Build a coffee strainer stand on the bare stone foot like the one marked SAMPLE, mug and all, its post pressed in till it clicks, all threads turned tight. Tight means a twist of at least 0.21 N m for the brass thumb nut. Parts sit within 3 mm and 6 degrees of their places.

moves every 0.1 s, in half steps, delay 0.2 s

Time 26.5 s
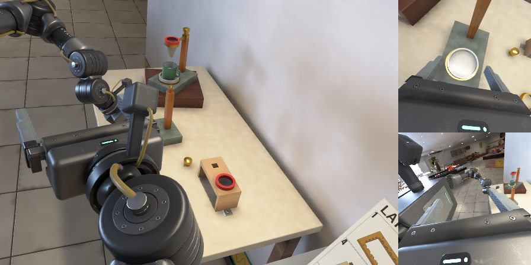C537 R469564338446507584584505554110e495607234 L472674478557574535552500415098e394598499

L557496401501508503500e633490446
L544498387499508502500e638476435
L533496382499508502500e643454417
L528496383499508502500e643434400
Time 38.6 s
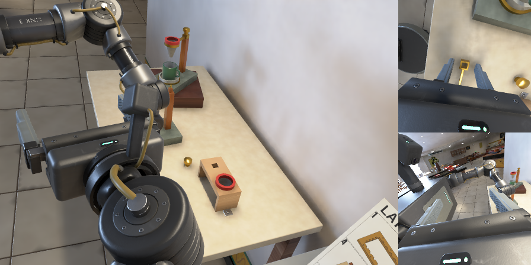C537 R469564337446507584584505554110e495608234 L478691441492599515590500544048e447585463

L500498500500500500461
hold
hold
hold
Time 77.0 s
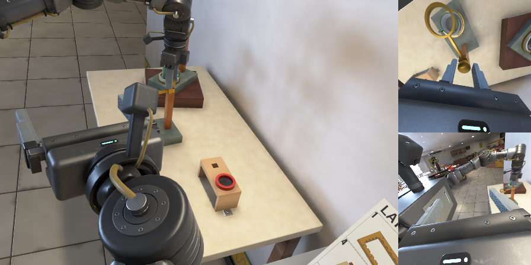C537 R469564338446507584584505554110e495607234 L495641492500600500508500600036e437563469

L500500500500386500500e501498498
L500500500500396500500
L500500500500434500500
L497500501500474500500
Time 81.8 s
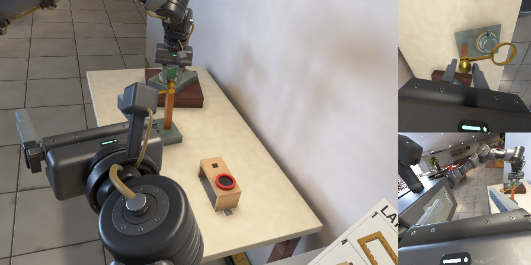C537 R469564338446507584584505554110e495607234 L495641492500600500400500494036e436556467

L498498499500428500500
L500500500500394500500
L502502501500382500500
L500502500500380500500
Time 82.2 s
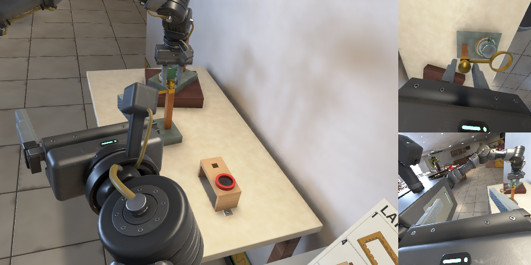C537 R469564337446507584584505554110e495607234 L495641492500600500411500454036e437559468

L500500500500380500500
L498498499500382500500
L498498499500382500500e503508502
L498500499499380502500e504502498
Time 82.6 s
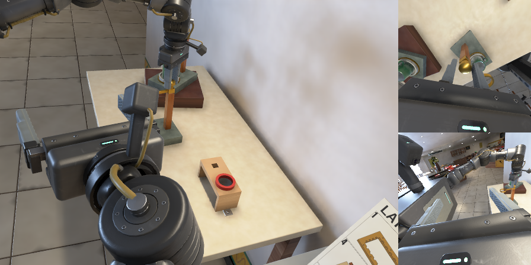C537 R469564338446507584584505554110e495607234 L495641492500600499474500403036e437563470

L500500500500380500500
L500500500502380501500e501500498
L499500502502380501500e498494499
L500498500500382500500e501494498
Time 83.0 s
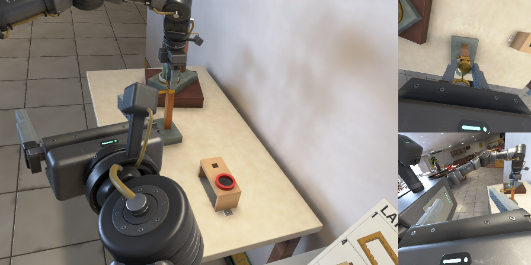C537 R469564338446507584584505554110e495607234 L495641492500600499554500416036e437564470

L500500500500380500500e500500500
L500500500500380500500
L500500500500382500500e500500500
L500500500500382500500e497494501
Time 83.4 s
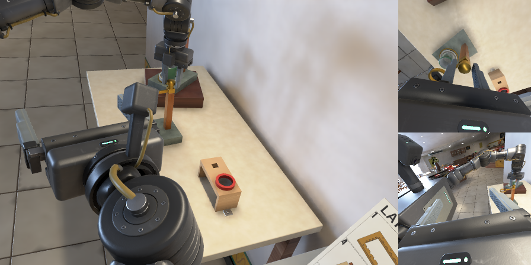C537 R469564337446507584584505554110e495607234 L495641492500600500598500482036e438564470

L498500499500380500500e500494500
L498498499500380500500e503500499
L499500502500380500500e503504499
L499500502500382500500e503500499
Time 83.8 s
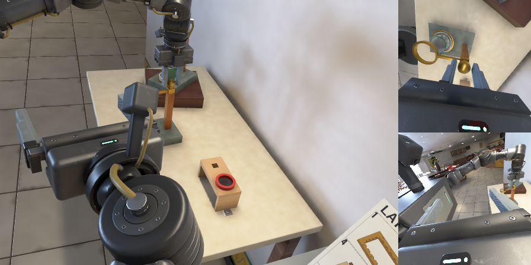C537 R469564337446507584584505554110e495607234 L495641492500600500580500560036e437563470

L500500500500382500500e500498500
L500500500500380500500e501496498
L498500499500380500500
L498500499500380500500e506504499
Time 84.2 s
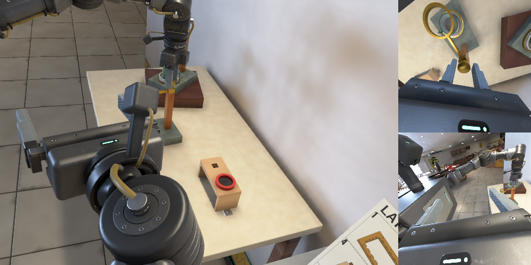C537 R469564338446507584584505554110e495607234 L495641492500600500510500599036e437563470

L500500500500382500500e504500498
L500500500500382500500e505496496
L500498500500382500500
L500498500500408500500
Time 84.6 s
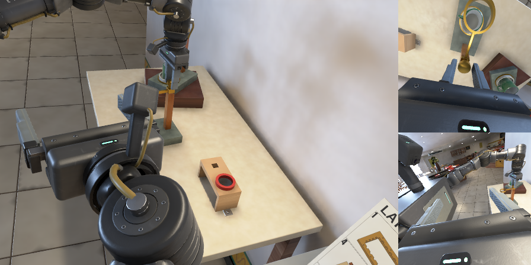C537 R469564338446507584584505554110e495607234 L495641492500600500434500575036e438564469

L500500500500454500500
hold
L498500499500500500480
hold
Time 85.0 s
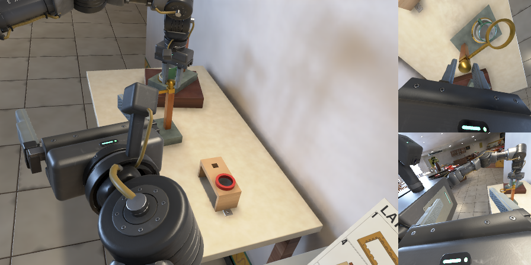C537 R469564338446507584584505554110e495607234 L495641492499600500409500542036e438566469

hold
hold
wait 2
L500500500500546500500
L500500500500590500500e495478497
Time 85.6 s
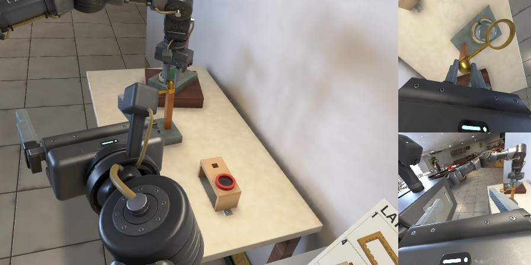C537 R469564338446507584584505554110e495607234 L495641492499600500409500542027e438565470

L500500500500616500500
L500500500500618500500
L499500502500618500500
L499500502500618500500e496490499
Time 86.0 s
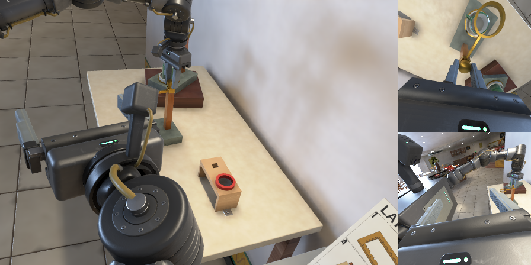C537 R469564337446507584584505554110e495607234 L495641492500600500449500586027e437561469

L499500502500618500500
L499500502500618500500e499502502
L499500502500618500500
L499500502500616500500e502504501
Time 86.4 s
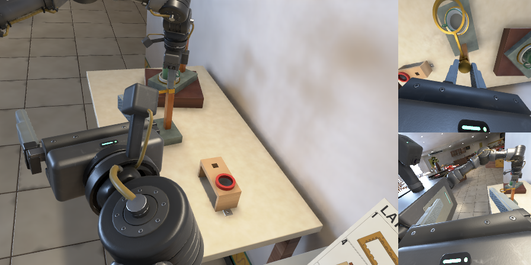C537 R469564337446507584584505554110e495607234 L495641491500600500529500596027e437560469

L499500502500618500500
L499500502500618500500e502504501
L499500502500618500500
L499500502500620500500e503504499
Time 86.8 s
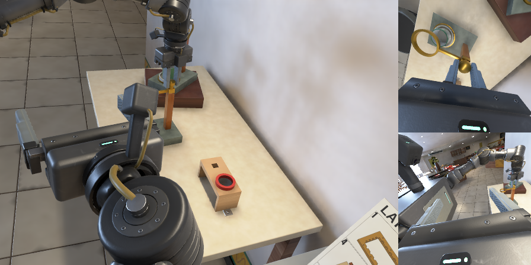C537 R469564337446507584584505554110e495607234 L495642491500600500589500545027e436560469

L501500503500620500500
L501500503500618500500e503504499
L501500503500618500500e502504501
L501500503500618500500e503504499
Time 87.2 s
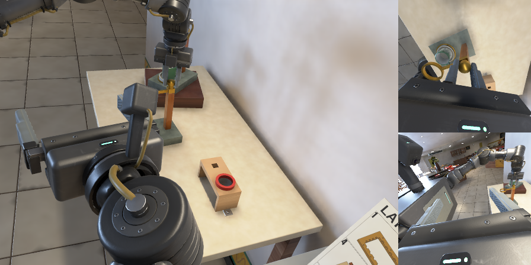C537 R469564337446507584584505554110e495607234 L495642491500600500594500465027e436560469

L501500503500620500500e501502498
L501500503500620500500
L501500503500620500500e500500500
L502500501500618500500
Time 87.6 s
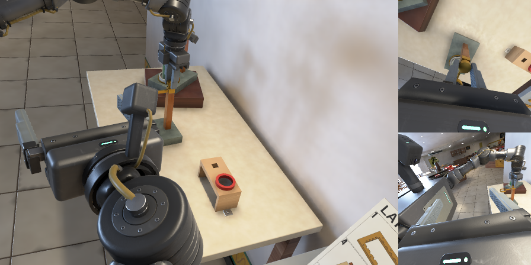C537 R469564337446507584584505554110e495607234 L495642491500600500539500408027e437560469

L502500501498618499500e500502500
L502500501498616499500e500504500
L502500501498604499500
L500500500500588500500e500500500
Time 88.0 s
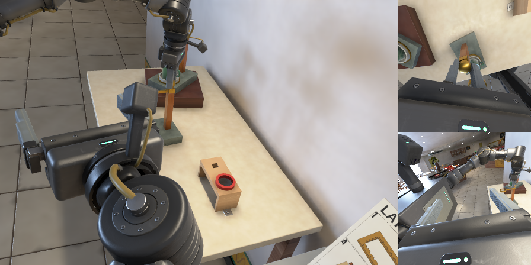C537 R469564337446507584584505554110e495607234 L494642492499600500469500405027e437559468

L500500500500580500500
L500500500500574500500
L500500500500556500500
L500500500500532500500
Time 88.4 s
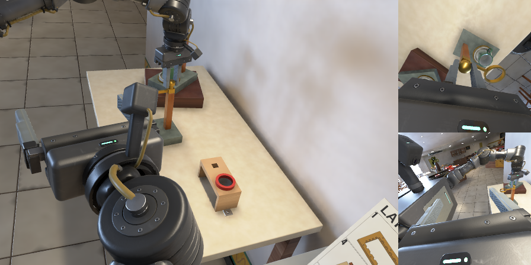C537 R469564338446507584584505554110e495607234 L495642492499600500415499447028e437559468

L500500500500518500500
L500500500500516500500e502504501
hold
hold
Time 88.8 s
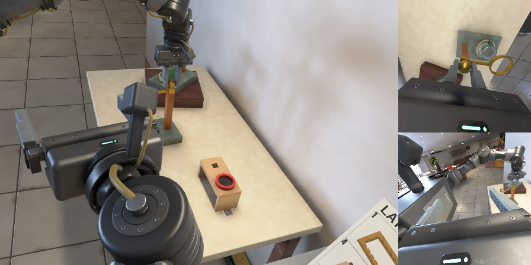C537 R469564338446507584584505554110e495607234 L495642492500600500406500467027e437558468

hold
L500500500500502500518
hold
hold
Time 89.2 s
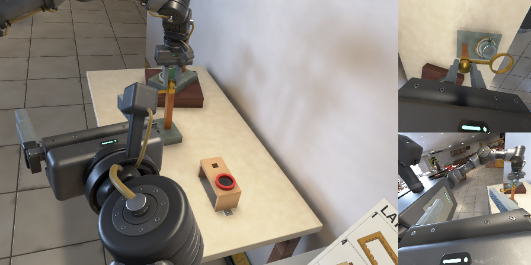C537 R469564337446507584584505554110e495607234 L495642492500600500405500470027e437559468

hold
hold
hold
L500498500500462500500
L500498500500422500500
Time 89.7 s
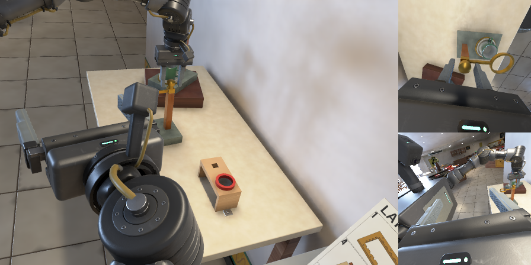C537 R469564338446507584584505554110e495607234 L495642492500600500404500470045e437559468

L499500502500398500500
L499500502500396500500
L500500500500398500500
L500498500500398500500e504510501
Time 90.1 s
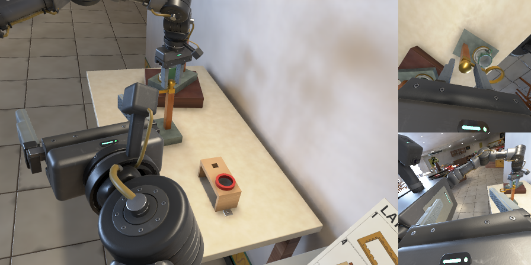C537 R469564338446507584584505554110e495607234 L495642492500600500439500421045e437562469

L498500499500398500500e502502501
L500498500500398500500
L500498500500398500500e500500500
L499500502500398500500e500496500
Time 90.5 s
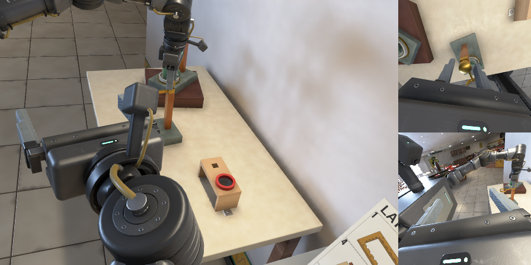C537 R469564338446507584584505554110e495607234 L495641492500600499505499400045e438564470

L498500499500398500500e500492500
L498494499500404500500
L500470500500436500500e501482491
L501448498500476500540e501462481
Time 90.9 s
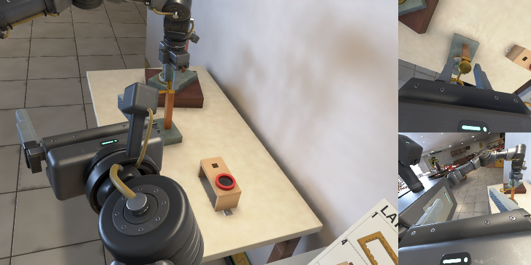C537 R469564338446507584584505554110e495607234 L495641492500600499568500427045e437563470

L507434486504500498500
L516440467507512493500
L526462445512520489500
L536484430516526484500
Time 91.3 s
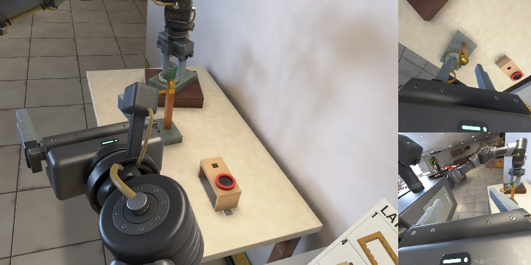C537 R469564337446507584584505554110e495607234 L496630489502600502574500433067e436555467

L543502418518528481500
L545508414515530479500
L543516413515530479500
L545520414513530478500
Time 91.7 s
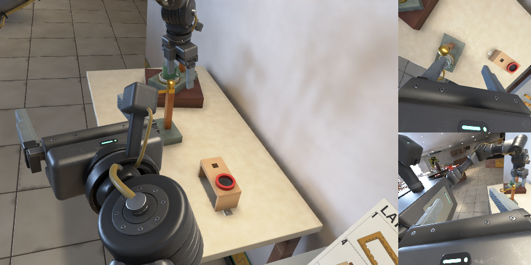C537 R469564338446507584584505554110e495607234 L504629473515598511560500420085e432551468

L544526412513530478500e511504491
L543530413510530478500
L543534413509530477500
L543540413508528474500
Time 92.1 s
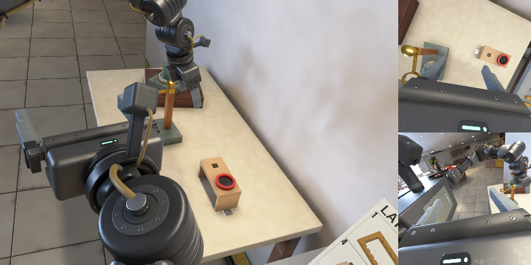C537 R469564338446507584584505554110e495607234 L513634456533593515542500409085e435552467

L544546412508528474500
L543552413507530476500
L542558415504528476500e534546482
L540566418504526476500e534556482
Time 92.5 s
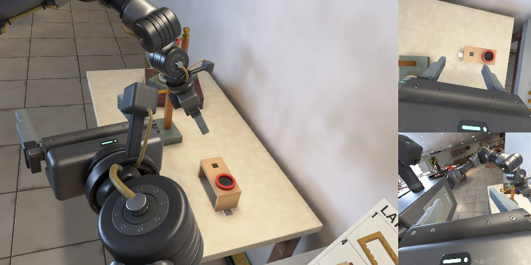C537 R469564338446507584584505554110e495607234 L521642438551585512523500403085e441559464

L538570421503526478500e531560483
L536572430502524480500e527566485
L535558456500516486500
L531544483
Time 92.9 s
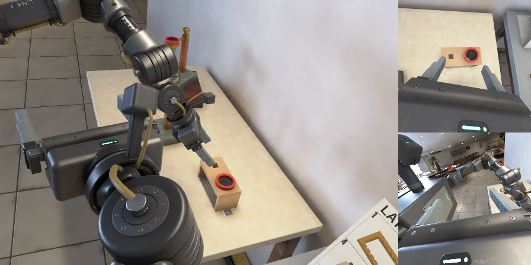C537 R469564337446507584584505554110e495607234 L529656422564577503505500400085e447571460

L523528499
L512518501
L506506502
L503502499
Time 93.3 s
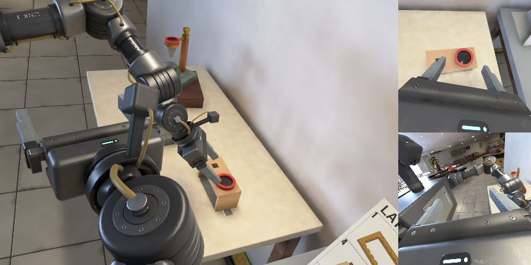C537 R469564338446507584584505554110e495607234 L534663420566575502503500400085e450577457

hold
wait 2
L512512501501500498500
L523524502
L530534502
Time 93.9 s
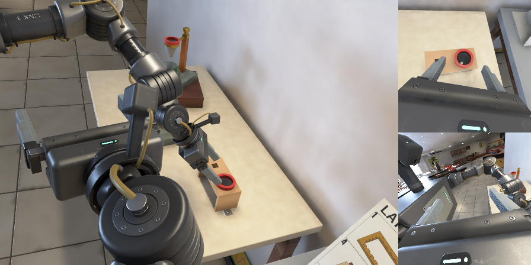C537 R469564338446507584584505554110e495607234 L534663420567575502503500400085e451578457

L532534503
L529532501
L523526502
L514514500
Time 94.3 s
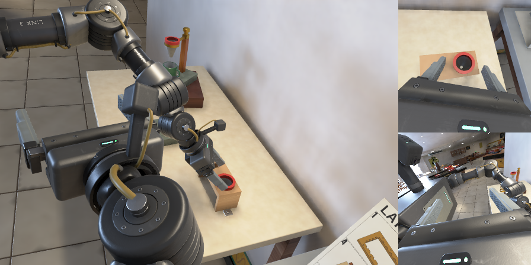C537 R469564338446507584584505554110e495607234 L540670420567574502503500400085e453585453

hold
L500500500
L499500502500500500462
hold
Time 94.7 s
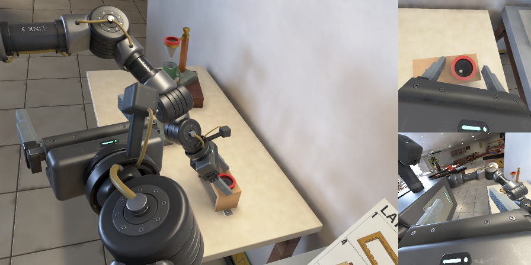C537 R469564338446507584584505554110e495607234 L543672420567574502503500400085e454587451

hold
hold
hold
hold
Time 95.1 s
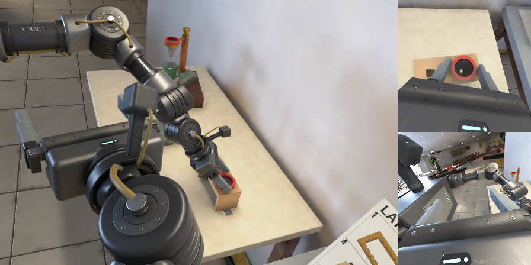C537 R469564338446507584584505554110e495607234 L543672420567574502503500400056e454587452

L500496500
L500476500
L500452500
L500430500
L498424499e493444503
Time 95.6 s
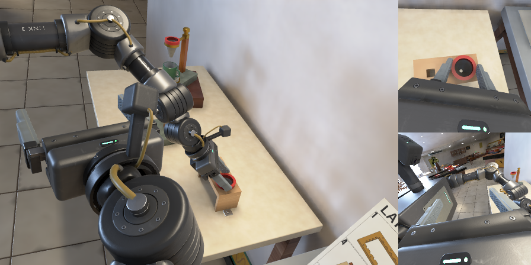C537 R469564338446507584584505554110e495607234 L543670420567574502503500400055e454584452

L498432499e493446500
L500450500e492462502
L500472500e497482501
hold
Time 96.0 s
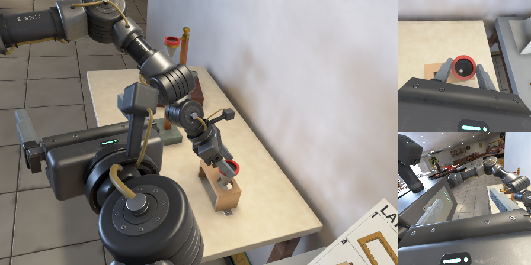C537 R469564337446507584584505554110e495607234 L543656420567574502503500400055e452574453

L500498500
hold
hold
hold
L493474507
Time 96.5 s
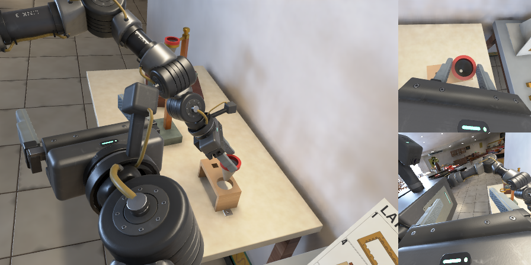C537 R469564338446507584584505554110e495607234 L543654420567574502503500400055e452573453

L480448518500498500500
L459428538500496500500
L439432550500494500500
L427438564500492500500
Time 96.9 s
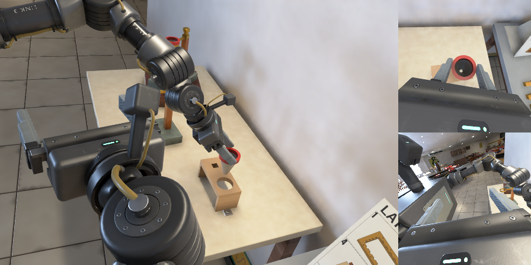C537 R469564337446507584584505554110e495607234 L539645423567574503504500400055e448567457

L423446568500492500500e431450561
L421454572500492500500e426454558
L418458572499490502500e421460557
L418460572501490503500
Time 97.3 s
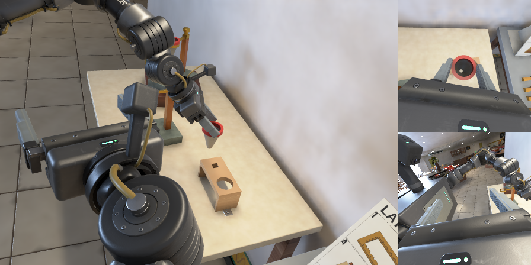C537 R469564338446507584584505554110e495607234 L525634437567574506509500400055e435557470

L417462574501490503500
L417466574500492500500
L416468576500492500500
L413472576500490500500
